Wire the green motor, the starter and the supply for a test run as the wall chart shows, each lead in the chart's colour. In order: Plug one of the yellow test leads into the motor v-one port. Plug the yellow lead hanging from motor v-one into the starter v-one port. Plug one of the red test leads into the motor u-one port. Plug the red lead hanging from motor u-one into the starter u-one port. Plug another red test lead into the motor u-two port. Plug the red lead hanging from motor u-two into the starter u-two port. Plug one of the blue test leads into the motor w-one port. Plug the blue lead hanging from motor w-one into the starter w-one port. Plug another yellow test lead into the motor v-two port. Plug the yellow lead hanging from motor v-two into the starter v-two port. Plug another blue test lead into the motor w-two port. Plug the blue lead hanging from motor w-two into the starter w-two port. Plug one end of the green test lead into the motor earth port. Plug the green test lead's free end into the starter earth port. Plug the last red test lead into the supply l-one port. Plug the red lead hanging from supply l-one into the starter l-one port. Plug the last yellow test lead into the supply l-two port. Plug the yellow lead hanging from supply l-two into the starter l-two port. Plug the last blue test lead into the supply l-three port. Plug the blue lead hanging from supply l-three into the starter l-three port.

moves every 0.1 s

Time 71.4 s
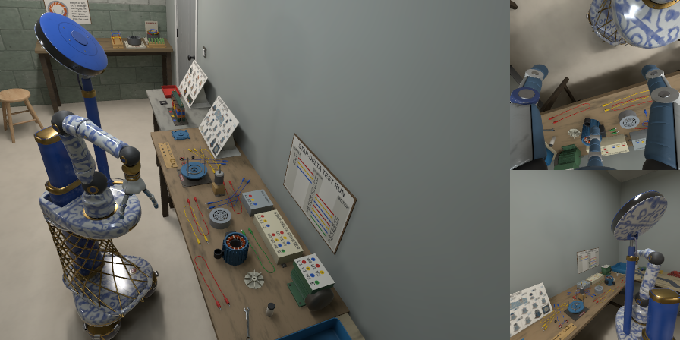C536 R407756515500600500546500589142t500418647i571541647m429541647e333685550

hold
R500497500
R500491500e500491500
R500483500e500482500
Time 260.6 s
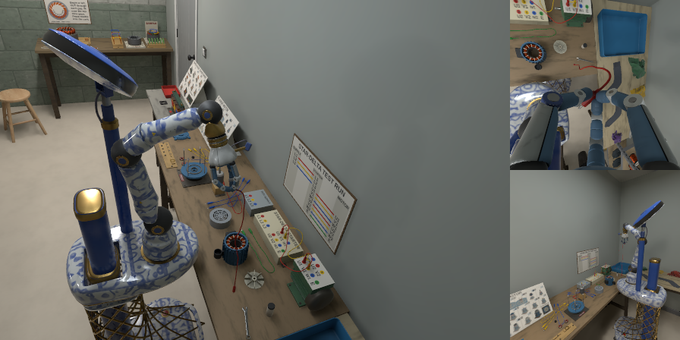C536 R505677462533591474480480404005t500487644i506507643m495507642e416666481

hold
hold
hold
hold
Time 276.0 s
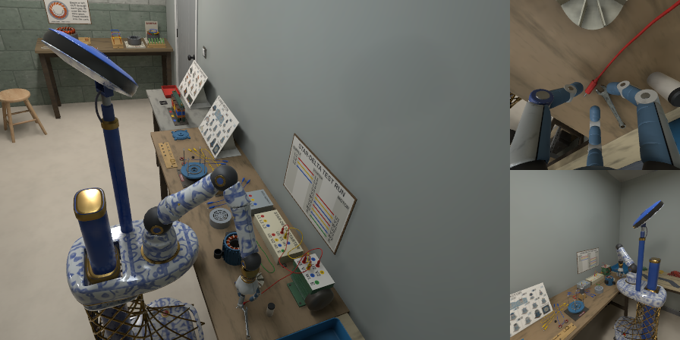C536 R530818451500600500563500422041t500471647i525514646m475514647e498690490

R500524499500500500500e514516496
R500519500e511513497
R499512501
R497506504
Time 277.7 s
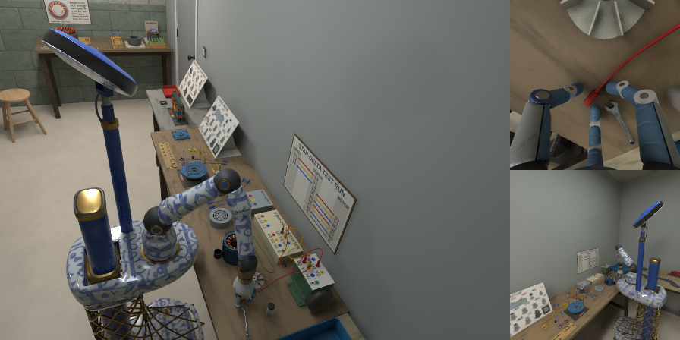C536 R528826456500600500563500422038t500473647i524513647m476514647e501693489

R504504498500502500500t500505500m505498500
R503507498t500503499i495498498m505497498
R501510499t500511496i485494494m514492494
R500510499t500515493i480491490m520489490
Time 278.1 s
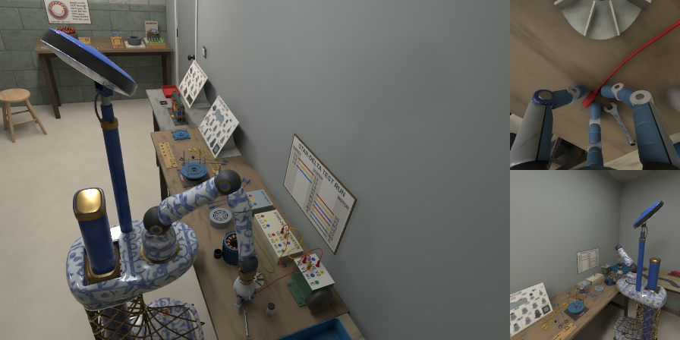C536 R528827456500600501561501421019t500479644i513507643m486508643e502694489

R501509498t500519492i477488487m522487487
Rt500512495i487492492m513493492
Rt500506499i495496498m503497499
R502506498t500500502i503500502m495501503
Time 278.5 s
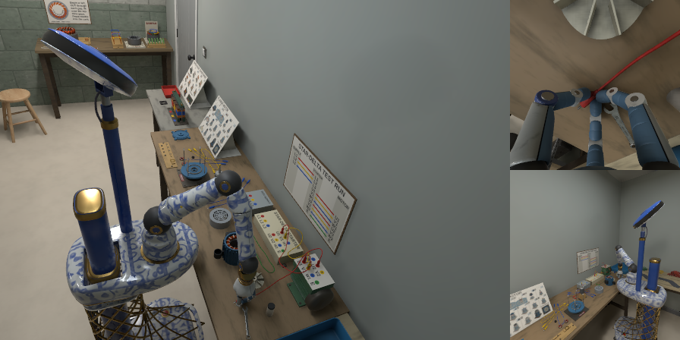C536 R529827456500600501561501421007t500484642i508506641m493505640e502695489

Rt500497503i506502503m492503504
R502509498t500497503i507502503m492503504
R502511498t500496503i507502503m493503503
hold
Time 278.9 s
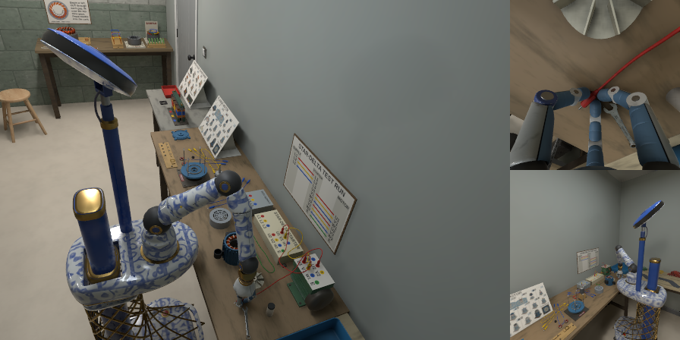C536 R529827455500600501561501421012t500483642i510507642m490507642e502695489

R501512499t500497503i505501503m495502503
Rt500499503i503500502m497501502
Rt500500502i502500501m498500501
Rt500501501i500498500m500499500
R501512500t500509498i490493495m510493495
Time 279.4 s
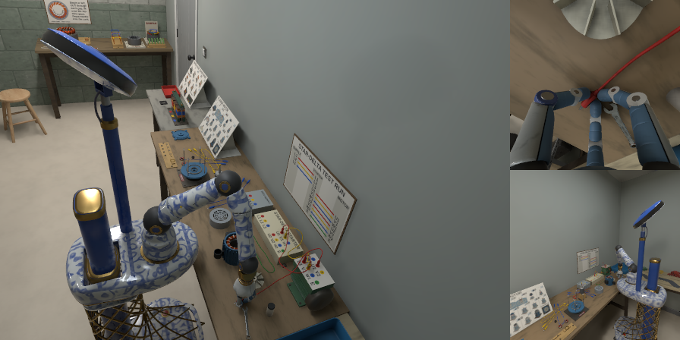C536 R529827456500600501561501421011t500484642i510507642m490507642e502695489

R500512501t500518493i480487486m520487486
Rt500520491i478485483m522486483
R501511499t500517492i481486484m519487485
Rt500515493i483487486m517487487
R501510499t500514494i484487488m515488488
Rt500513495i485488489m514489489
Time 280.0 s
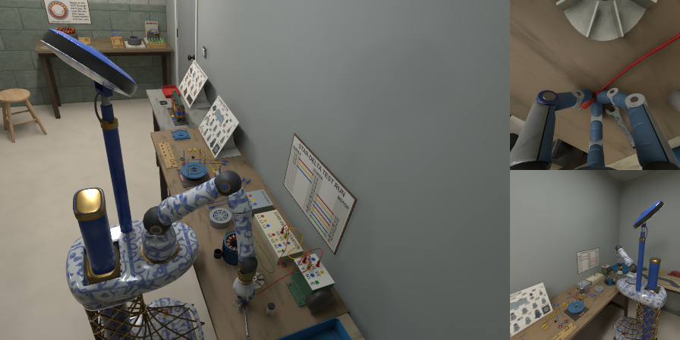C536 R528827456500600501561501421006t500486641i507507641m494507641e502695489

hold
Rt500515494i483487487m516487487
R501504499t500517492i480485484m519486485
R501496499t500518491i480485483m519486484
R501489499i479485483m519486484
R500483500t500519490i481486484m518487485
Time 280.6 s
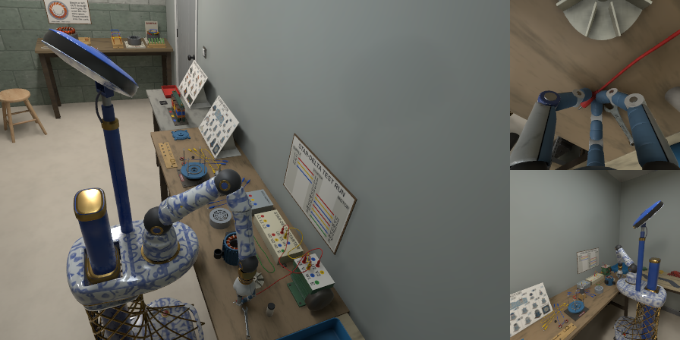C536 R529825456500600500561500421005t500486643i506506641m495506641e501693490

R500479500t500513494i487489491m512490492
R500478500
R500485500t500515493i486489490m513489490
R500494500i486489489
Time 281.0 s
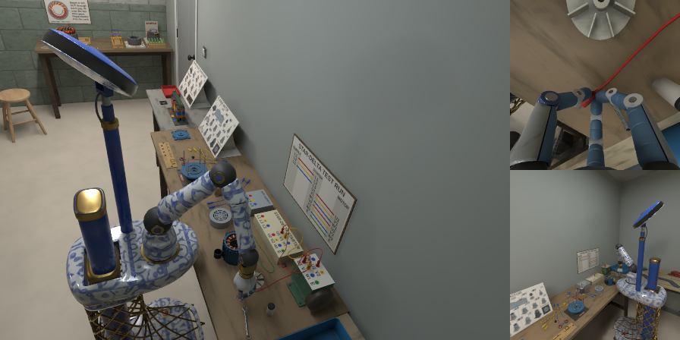C536 R528817456500600500561500421005t500486644i506506642m494506642e496688492

Rt500514493i487490490m512490490
hold
R500498500
R501488500499500499500t500513493i488490491m511491491
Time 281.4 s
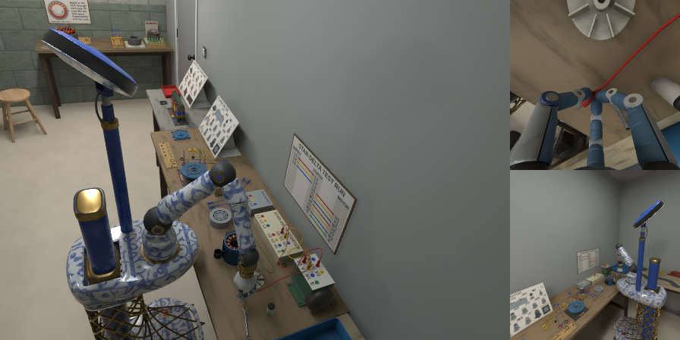C536 R528817456500600500561500421005t500486644i506506642m494506642e496688493

R502474501498501498500
R505460503497503498500i488491491
R510451504496506497500t500514493i487490490m512490491
R515448505495509496500t500516491i485488488m514489488e469482523
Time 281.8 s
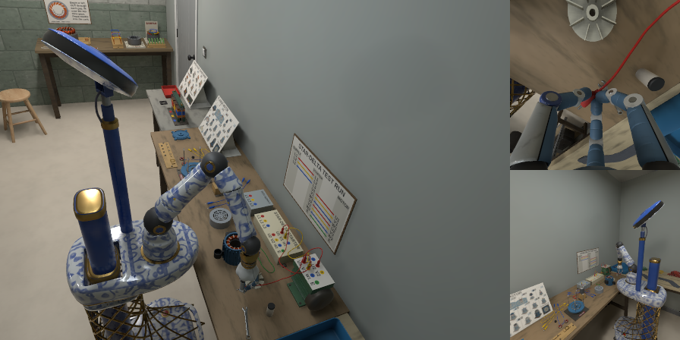C536 R530804457503600497559496419005t500486644i506506642m494506642e486680498

R517448506495510495500t500518489i482487485m517487485e470485522
R518448507495511495500t500519489i481486484m518487485
R518447507495511495500t500520489i480486484m519486484
R519449512497511494500
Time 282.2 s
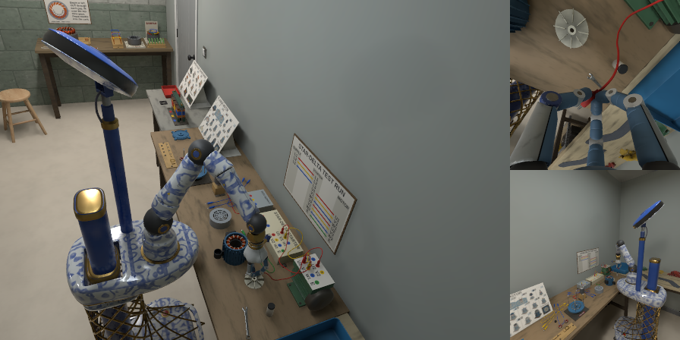C536 R538778459510599488544484412004t500486644i505506642m494506642e473674506

R519453519499510492500
R517461530503508490500
R515470541507505489500i481485483
R513481549511502488500
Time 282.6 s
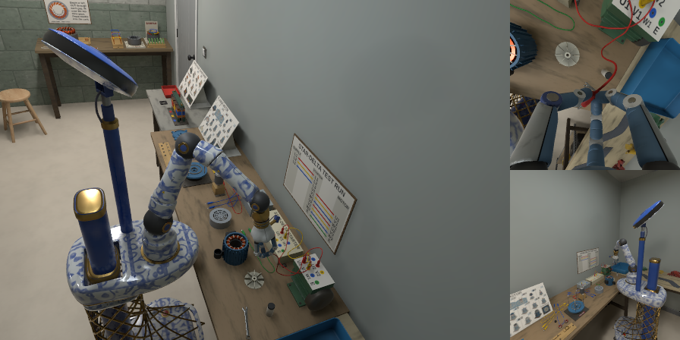C536 R545761471523597490531483407004t500487644i505506642m494506642e461670507

R512488552513500488500
R511491554513500488500e479492488
R510492554513500487500e481494488
R510492555514499487500
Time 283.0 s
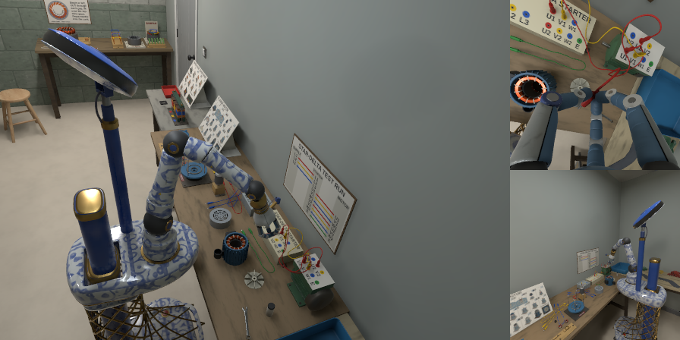C536 R551757494540592506529494404004t500486644i505506642m494506642e452666502

R510493554514499487500
R509496554512501486500
R508502555510503485500
R505510549505505484500
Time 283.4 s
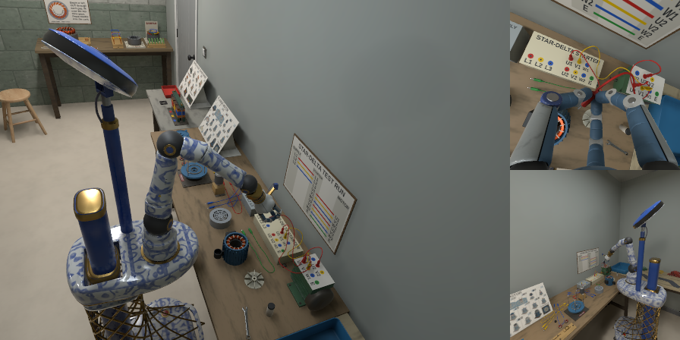C536 R556755518557580520527505404004t500486644i505506642m494506642e449665499

R503518540500508483500
R500524532496510483500
R498527525494512484500
R498531524493513483500
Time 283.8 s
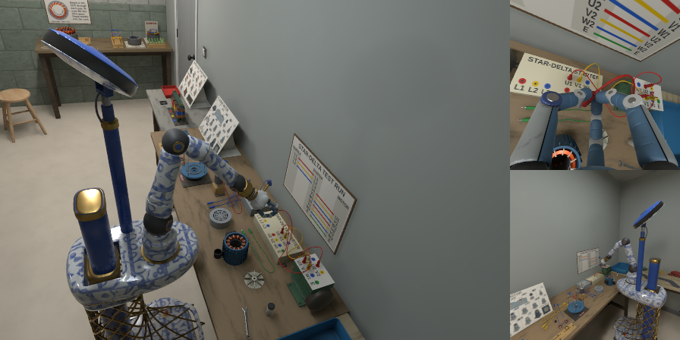C536 R557764532575565509514497401004t500487644i505506642m494506642e452668508

R498535524493513481500
R500536522493512480500
R503535518493510480500
R509533512492508480500
